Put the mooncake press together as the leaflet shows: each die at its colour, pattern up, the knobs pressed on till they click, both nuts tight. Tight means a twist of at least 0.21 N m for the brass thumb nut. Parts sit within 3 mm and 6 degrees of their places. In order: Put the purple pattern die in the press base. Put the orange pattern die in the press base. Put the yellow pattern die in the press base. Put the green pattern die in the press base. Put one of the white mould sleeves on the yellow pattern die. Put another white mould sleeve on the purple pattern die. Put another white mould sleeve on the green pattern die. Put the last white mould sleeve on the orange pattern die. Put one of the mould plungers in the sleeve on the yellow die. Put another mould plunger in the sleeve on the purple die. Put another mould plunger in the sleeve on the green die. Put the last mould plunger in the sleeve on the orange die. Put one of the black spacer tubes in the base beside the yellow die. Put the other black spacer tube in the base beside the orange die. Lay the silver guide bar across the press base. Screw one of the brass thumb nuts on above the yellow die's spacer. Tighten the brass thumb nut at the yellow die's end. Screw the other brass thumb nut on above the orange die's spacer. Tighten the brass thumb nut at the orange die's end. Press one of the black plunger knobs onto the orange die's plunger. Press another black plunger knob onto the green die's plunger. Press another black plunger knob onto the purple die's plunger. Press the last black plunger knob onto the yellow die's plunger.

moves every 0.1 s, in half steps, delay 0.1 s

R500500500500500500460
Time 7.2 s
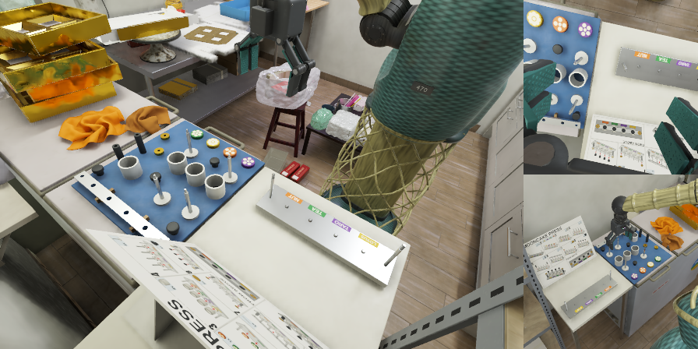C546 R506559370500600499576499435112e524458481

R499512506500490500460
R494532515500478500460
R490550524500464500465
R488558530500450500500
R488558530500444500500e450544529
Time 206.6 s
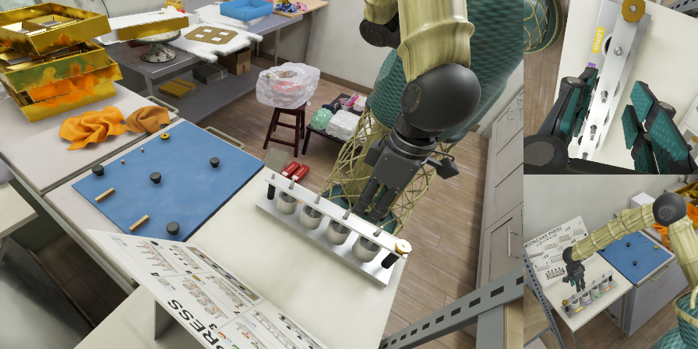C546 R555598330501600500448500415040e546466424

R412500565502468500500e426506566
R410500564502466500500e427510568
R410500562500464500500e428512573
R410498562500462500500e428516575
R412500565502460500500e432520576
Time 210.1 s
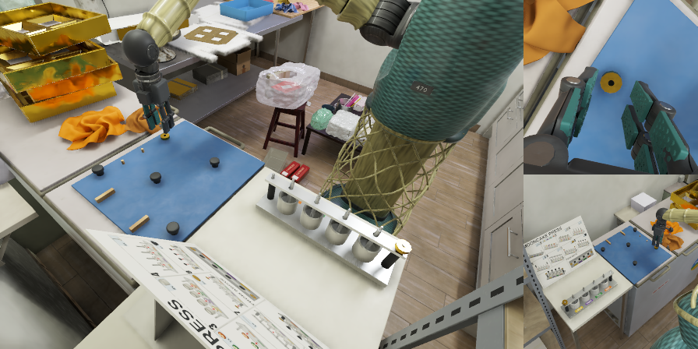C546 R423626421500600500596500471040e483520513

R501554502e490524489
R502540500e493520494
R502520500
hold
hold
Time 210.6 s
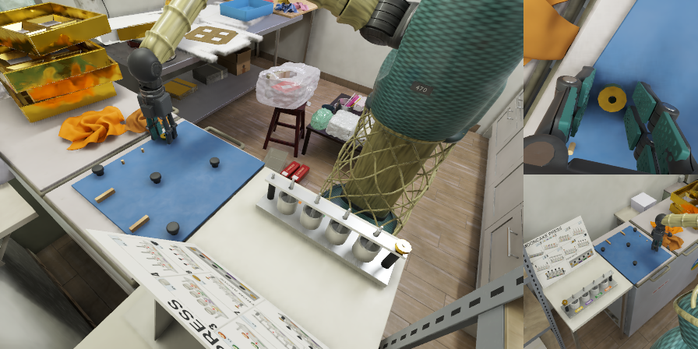C546 R423635421500600500596500471045e482523511

R502498499
hold
hold
R502498499500500500460
R502498499500500500460
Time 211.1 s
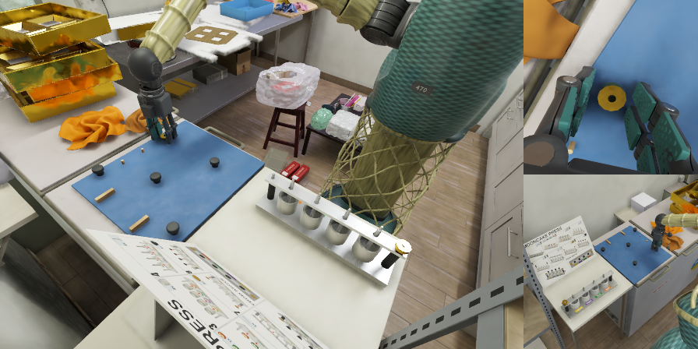C546 R423635421500600500596500471045e482523511

R500498500500500500460
R500500500500500500469
hold
hold
R502488499
R505466497
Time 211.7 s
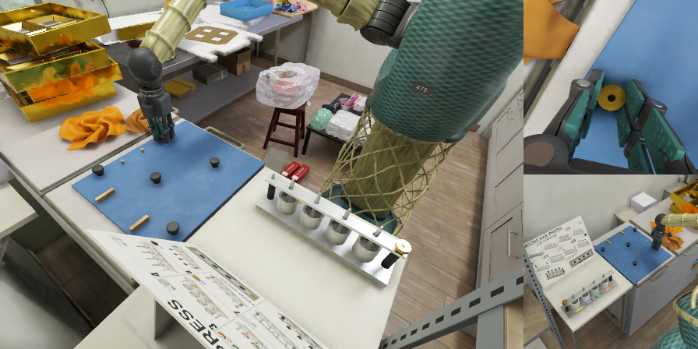C546 R423635421500600500596500471027e482523511

R525450483500496500500
R554448464500488500500e508472500
R575456449502478500500e508472492
R585464441502472500500e506474483
R587470439500468498500e506474477
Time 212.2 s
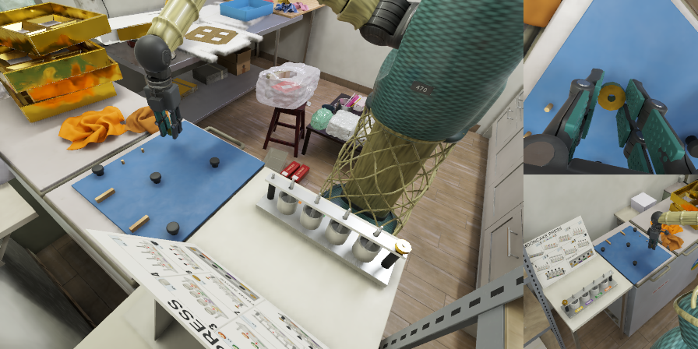C546 R437623411499600500599501485027e484516510

R587472441500466498500e504478474
R584472443500464498500
R582472444499464498500
R580472446499464498500
R577474447500462500500e504484468
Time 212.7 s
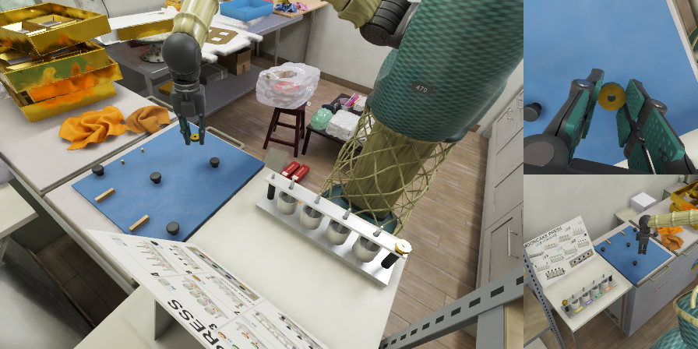C546 R459616396500600500598500518027e486509503

R575476449500462500500e504488468
R575476449500462498500e505486464
R577476449499464498500e507482465
R579474448499464498500e508480461
R580474446500462500500e509482455
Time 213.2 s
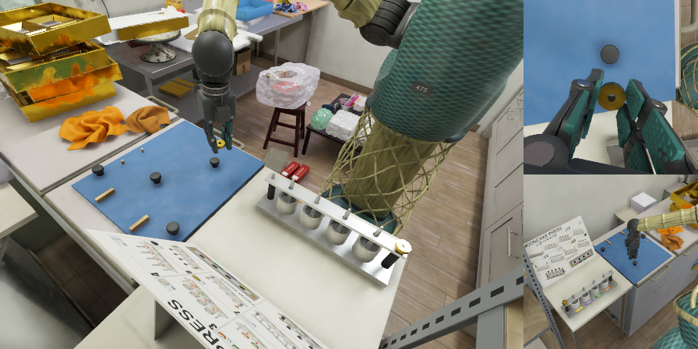C546 R480610383500600500586500551027e488504493

R582472444500462500500e511482449
R585472441500464500500e512482445
R585470441500466498500e512484443
R587476441500470498500
R587484439499474498500
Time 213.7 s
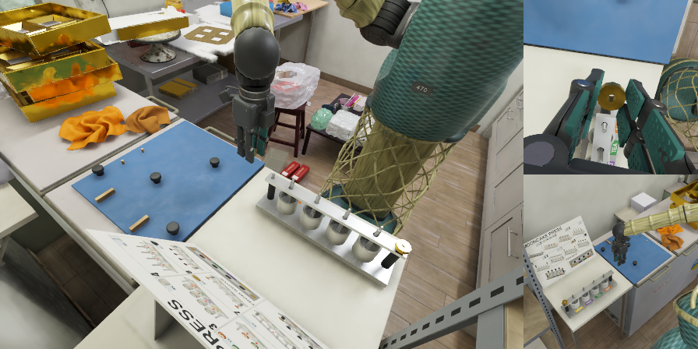C546 R502603367500600500565500576027e491499477

R572502450498480500500
R542528471500488500500e502510459
R517534490
R502522499
hold
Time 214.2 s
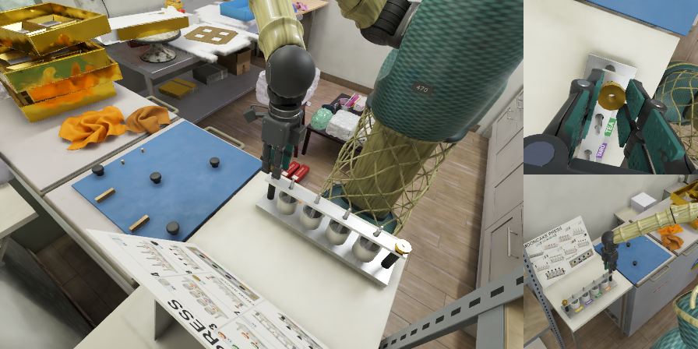C546 R513607360500600500557500582027e493500467

hold
hold
hold
hold
R498500500
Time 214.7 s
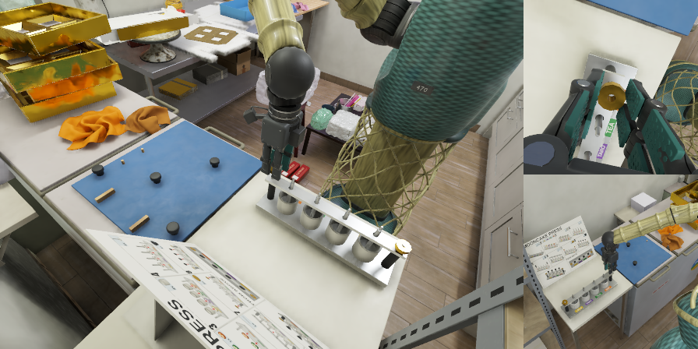C546 R513607360500600500557500582027e493500467

hold
hold
hold
R500504500
R500508498
R502512499
